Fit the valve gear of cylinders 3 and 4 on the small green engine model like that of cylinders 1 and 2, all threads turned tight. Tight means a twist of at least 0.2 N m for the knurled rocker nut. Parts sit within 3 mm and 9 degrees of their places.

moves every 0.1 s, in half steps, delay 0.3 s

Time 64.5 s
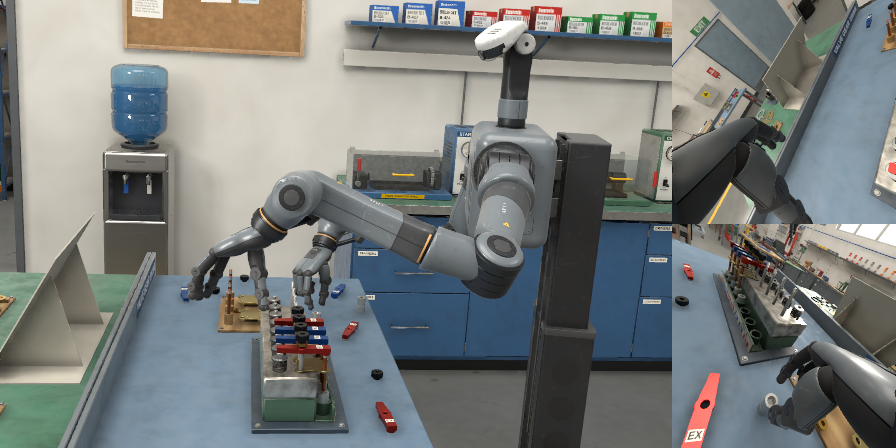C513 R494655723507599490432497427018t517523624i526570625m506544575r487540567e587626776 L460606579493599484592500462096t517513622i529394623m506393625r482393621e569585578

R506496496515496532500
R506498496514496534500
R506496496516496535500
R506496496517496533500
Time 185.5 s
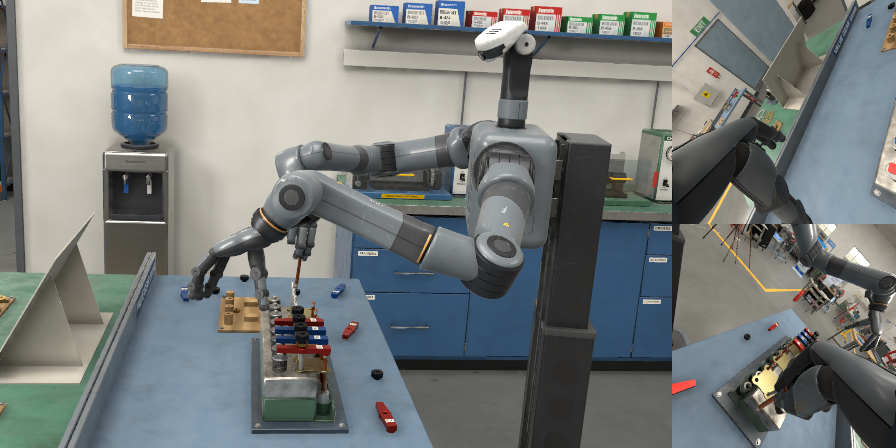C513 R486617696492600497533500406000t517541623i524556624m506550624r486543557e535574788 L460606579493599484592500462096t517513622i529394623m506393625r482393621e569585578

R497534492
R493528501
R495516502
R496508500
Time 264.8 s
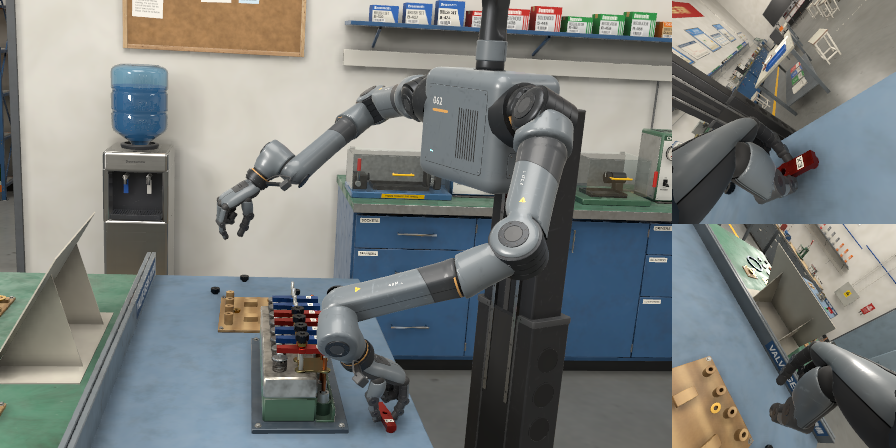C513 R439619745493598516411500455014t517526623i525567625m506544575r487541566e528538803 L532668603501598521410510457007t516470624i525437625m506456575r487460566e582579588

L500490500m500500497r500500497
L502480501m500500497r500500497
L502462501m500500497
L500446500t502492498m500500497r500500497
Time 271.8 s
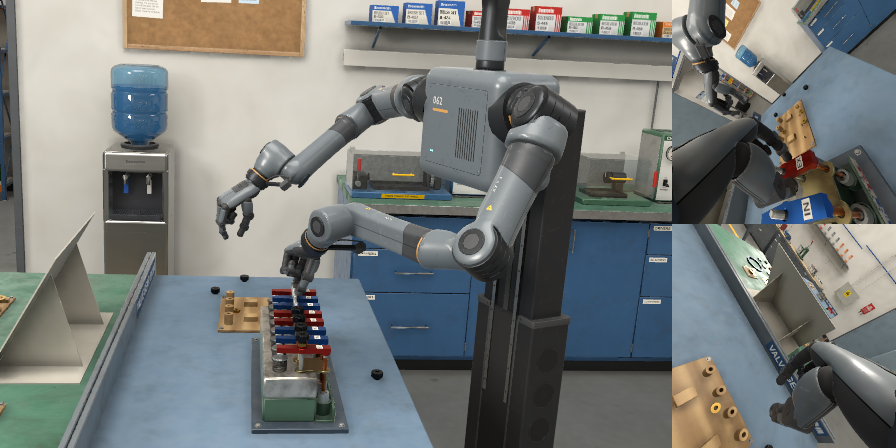C513 R439619745493598516411500455014t517526623i525567625m506544575r487541566e528538803 L483635684476597501536509407012t516473623i525434625m506456567r487458559e571587606

L506446501
L502446501
L502458501
L500474500
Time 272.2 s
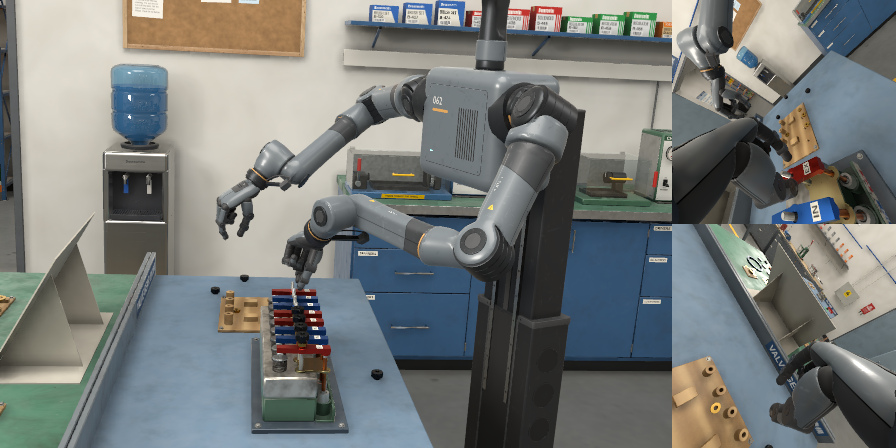C513 R439619745493598516411500455014t517526623i525567625m506544575r487541566e528538803 L485628684476597501536510407013t516474623i525433625m506457574r487460566e571586605

L500488500
L500496500
hold
hold
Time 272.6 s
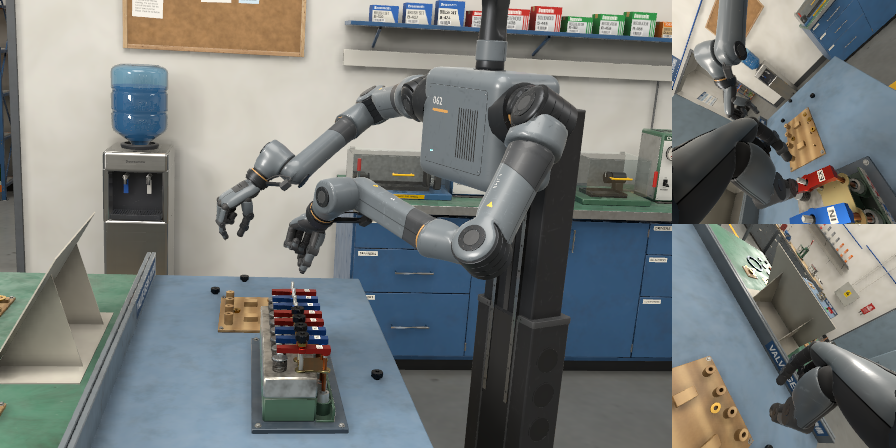C513 R439619745493598516411500455014t517526623i525567625m506544575r487541566e528538803 L485619684476597501536509407013t516474623i525433625m506457574r487460566e569585603

Rt500499501i500502501
Rt500491502i501511503
Rt500478502i502524502
Rt500468499i503531499
Rt501470496i503526496
hold
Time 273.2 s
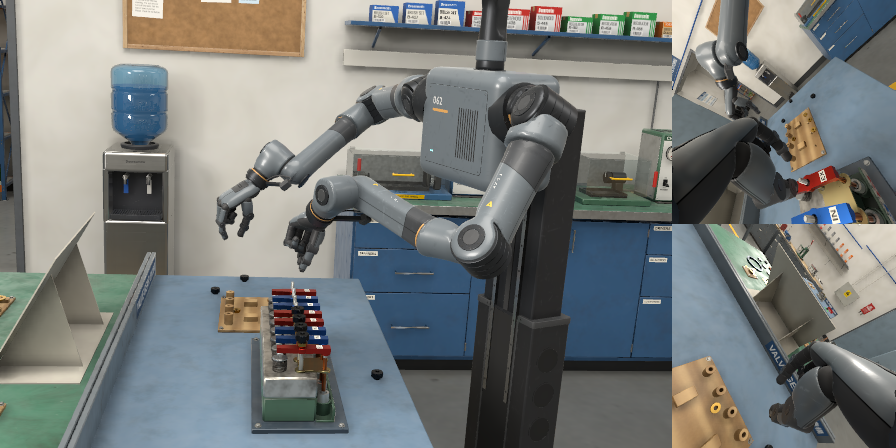C513 R439619745493598516411500455018t516523624i526571626m506544575r487541566e528538803 L485619684476597501536509407013t516474623i525433625m506457574r487460566e569584603

hold
hold
Rt500499500
hold
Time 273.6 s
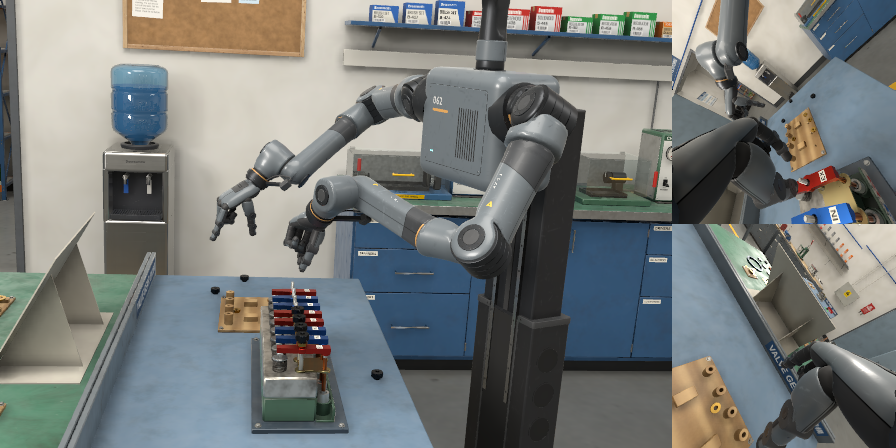C513 R439619745493598516411500455066t517490623i529601625m506544575r487541566e528538803 L485619684476597501536509407013t516474623i525433625m506457574r487460566e569584603

R500496500t500512502i500498500 L500496500
R502488501500502500500t499517501i499493500 L501488498
R507488499500506500500t500517497i499491500 L502478492
R516500499497516501500t500513491i499493499 L504468475500498500500
R524516496496526500500t500513485i499493493 L508466453500496500500
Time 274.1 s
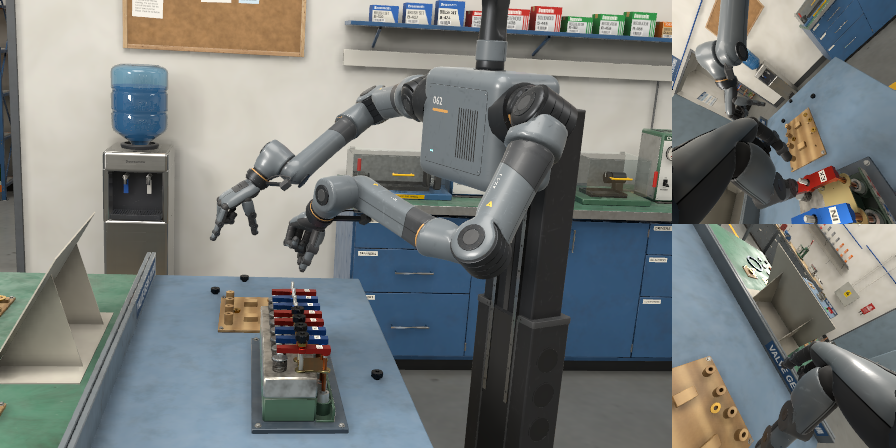C513 R439619745493598516411500455067t517489622i528600625m506544575r487541566e528538803 L485619684476597501536509407013t516474623i525433625m506457574r487460566e569584603

R530532495496532500500t500511488i499491489 L513480424499494497500e536492460
R533542492495534502500t500510493i499489485 L519496404499492497500
R533546492495536502500t500509497i499490489 L521502396499490497500
R533546492495536502500t500506499i499490494 L519502395497490496500
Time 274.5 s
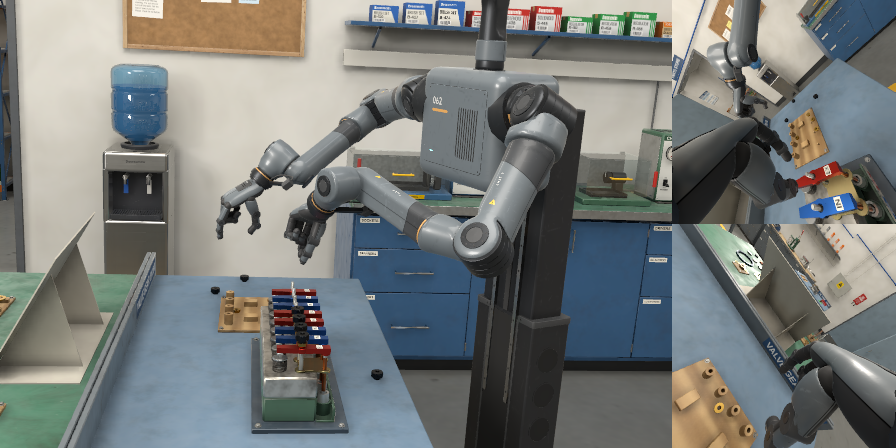C513 R442619745494599515406500466039t517511615i527589624m506544575r487541566e531542803 L485612679476597500537510408013t516474623i525433625m506457574r487460566e570583599

R532548494496534500500t500500499i500501500e526556479 L519504395497492496500
R533548496496534500500t500503499i500499499m500500499r500500499e524550479 L520504398497492496500
R531548496496534500500t500499500i500496499m500500501r500500501 L519502400499492497500
R534548495496534500500t500502500m500500501 L520502398499490497500
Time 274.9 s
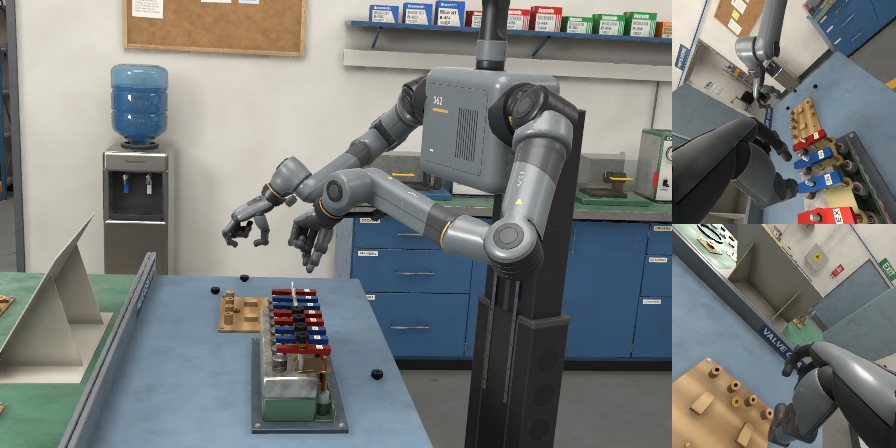C513 R449628743497599512400498492021t517522607i527575609m506544575r487541566e538558800 L489612657478597498544508410013t516474623i525433625m506457574r487460567e582580588

R534546495495534502500t500501501i500495500 L519502395497490496500
R534546495495534502500t500501500i500499500m500500499r500500499 L520504398497492496500
R532548494496534500500t500498500m500500499r500499500 L520504398497492496500
R531548496496534500500t500498500i500499500 L518504397499490497500
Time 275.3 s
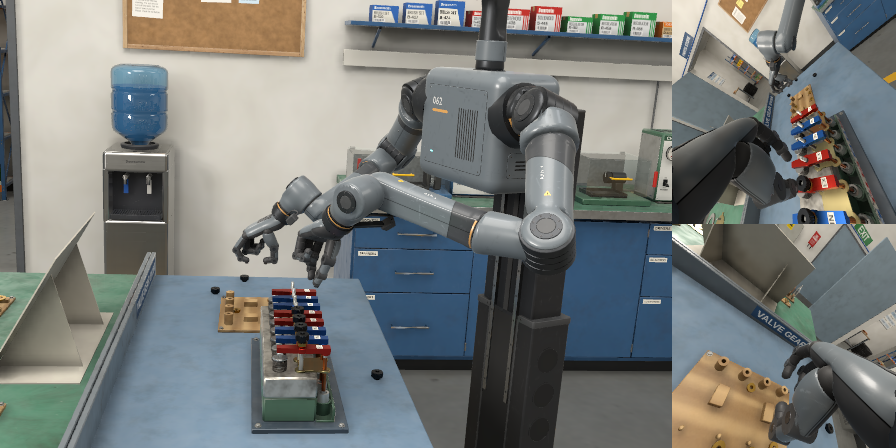C513 R456639742500600509402498519018t517523607i526571609m506544575r487541567e544569794 L494612634480598496550506413013t516474623i525433625m506457574r487460567e594573579

R533546496496534500500t500501499i500497499m500500499r500500499e522532469 L518504397499490497500
R533546496495534502500t500501500i500500501m500500501r500501500 L518502397497492496500
R530548495495532502500t500502500i500498500m500500499r500500499 L521502396497492496500
R527548496496528500500t500500501i500501501m500500501r500500501 L520502398497492496500
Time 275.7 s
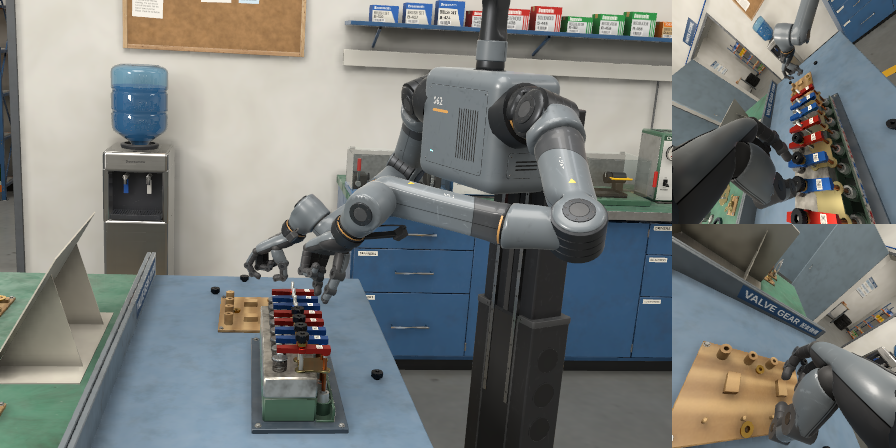C513 R463649740500600505410498543018t517522607i526570609m506544575r487540567e551579787 L498613612482598493555504417013t516474623i525433625m506457574r487460567e603565573

R515544496 L519504400499490497500
R504538500500504500500i500501500 L517504403499490497500
R500524500 L515502416497492496500
R500514500 L513504430496494498500
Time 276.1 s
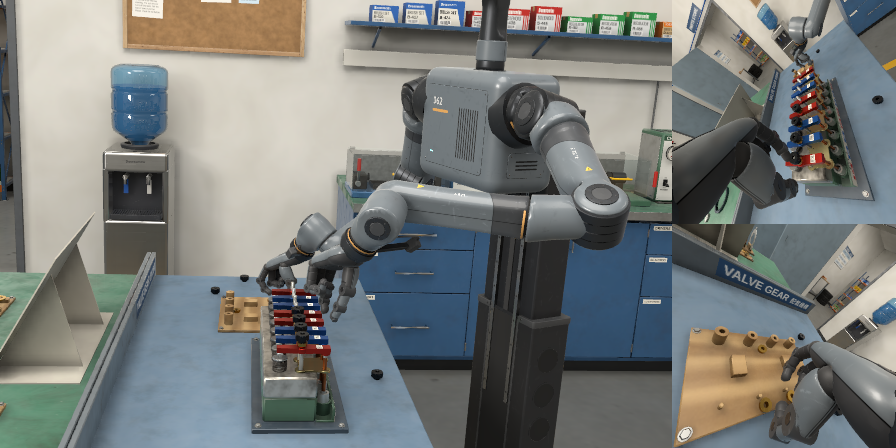C513 R470659739500600501423500564016t517524607i526568609m506544574r487540566e555585779 L502614589485598491561502420013t516474623i525433625m506457574r487460567e609559570

L509514451498496499500
R500502500 L507522468
L504520484
L500514496
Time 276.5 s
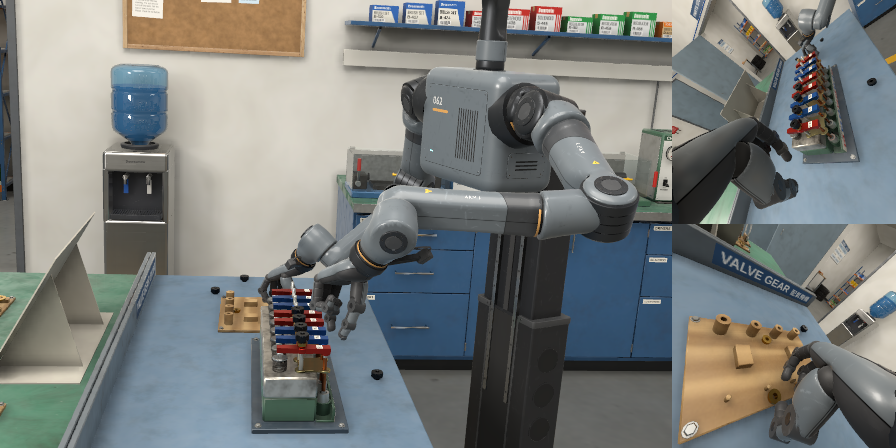C513 R470665739500600501424500565016t517524608i526569609m506544575r487540567e555587777 L505614571487599489565500424013t516474623i525433625m506457574r487460567e611556569

R499502502 L500508500
hold
hold
R500504500498500499500
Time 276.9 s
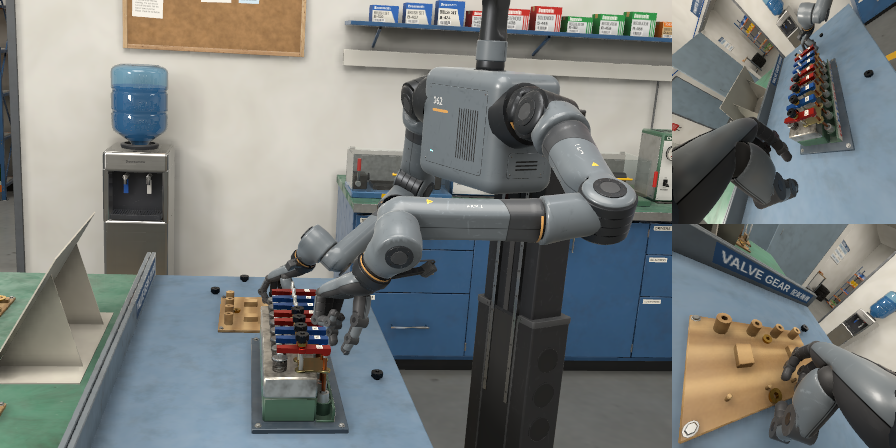C513 R470666739500600501424500565016t517524608i526569609m506544575r487540567e555587777 L506619566487599489566500425013t516474623i525433625m506457574r487460567e611557570

R500512500
R500520500e492502498
R501524498
R500518500
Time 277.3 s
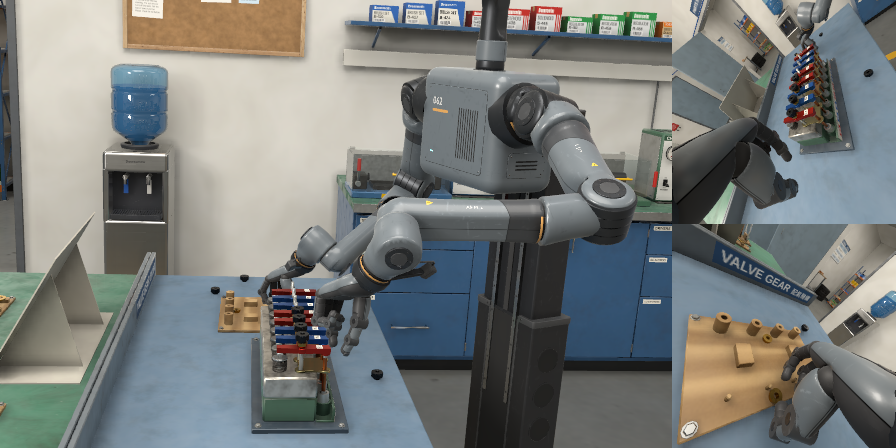C513 R470666739501600500424500565016t517524608i526569609m506544575r487540567e555587777 L506619566487599489566500425013t516474623i525433625m506457574r487460567e611557570

R500512500
hold
R503502499
hold
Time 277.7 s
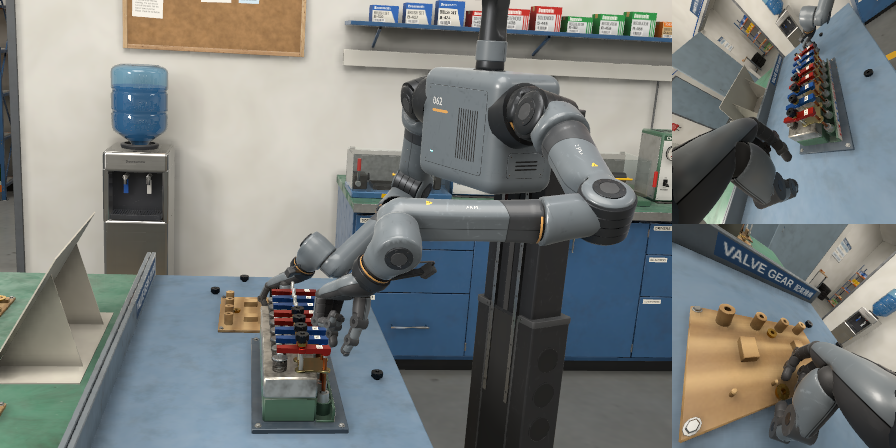C513 R470671739501600500424501565016t517524608i526569609m506544575r487540567e554587776 L506619566487599489566500425013t516474623i525433625m506457574r487460567e611557570

hold
Rt500503500i500498501
Rt500505500i499496501
hold
Rt500499499i499495500
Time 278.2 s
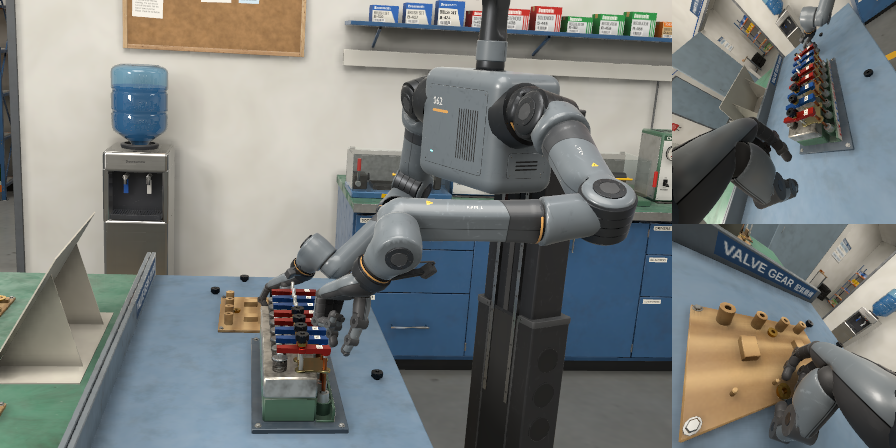C513 R470671739501600500424500565016t517523608i526569608m506544575r487540567e554588775 L506619566487599489566500425013t516474623i525433625m506457574r487460567e611557570

Ri500495500
Ri500495500
Ri500495500
Ri500495500
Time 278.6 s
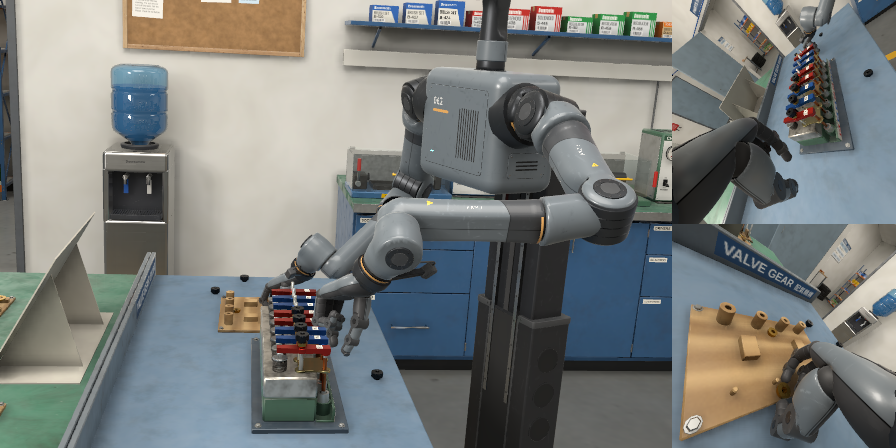C513 R471671739500600500424500565012t517525608i525564609m506544575r487540567e554588776 L506619566487599489566500425013t516474623i525433625m506457574r487460567e611557570

Ri500496500
Ri500496500
Rt501501500i500499500
Rt501504499i500498499m500500497r500500498
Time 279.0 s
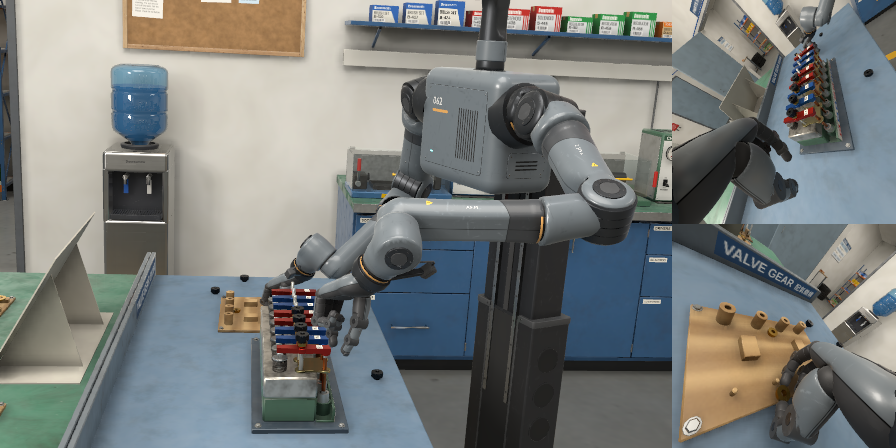C513 R470671739501600500424501565011t517524607i525558608m506544575r487540567e554588775 L506619566487599489566500425013t516474623i525433625m506457574r487460567e611557570

Rr500500497
R500498500t500504499i500497499m500500497
R499496502m500500497r500500497
R497490501m500500497r500500497
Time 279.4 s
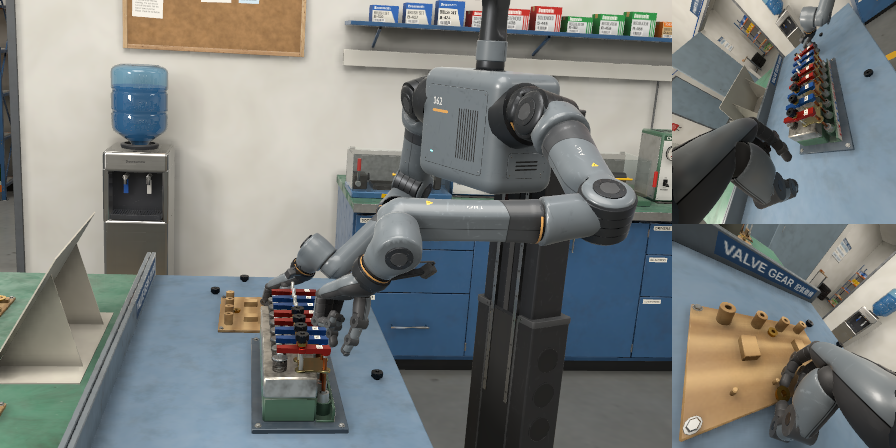C513 R471671739501600500424501565009t517525607i525557608m506544574r487540566e554588775 L506619566487599489566500425013t516474623i525433625m506457574r487460567e611557570

R498482499m500500497r500500497
R500466500
R500450500m500500497r500500497
R499430502e504484522
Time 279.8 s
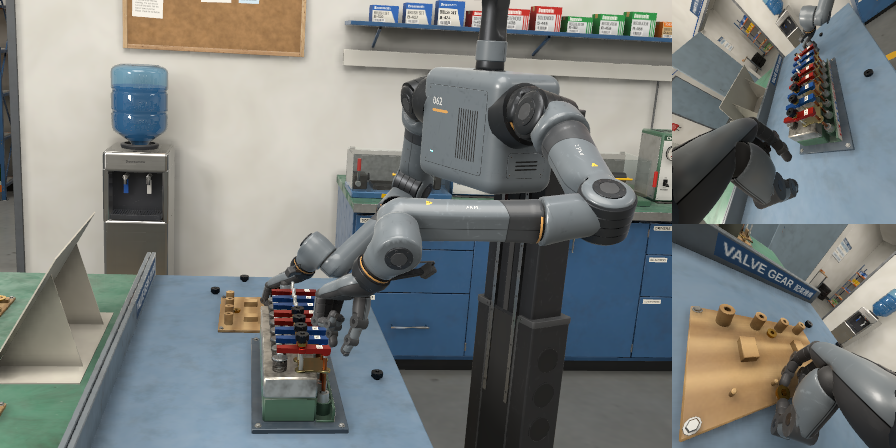C513 R470670739501600500424501565008t517527607i525558609m506544570r487540562e554587776 L506619566487599489566500425013t516474623i525433625m506457574r487460567e611557570

R499416502e504480524
R499404497m500500498r500501499e504484520
R501400489e502488514
R503410472500494500500e492494507
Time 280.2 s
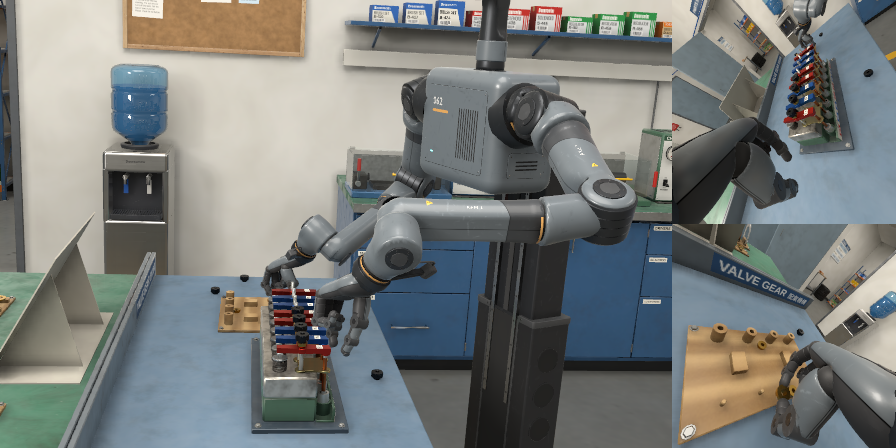C513 R470657739501600500424501565008t517527607i525558609m506544567r487540559e556585779 L506619566487599489566500425013t516474623i525433625m506457574r487460567e611557570

R506426456501488498500e486500502 L500500500
R509444437501478498500e479504496
R512460423500468500500e474504494
R514474409500464500500e468510488
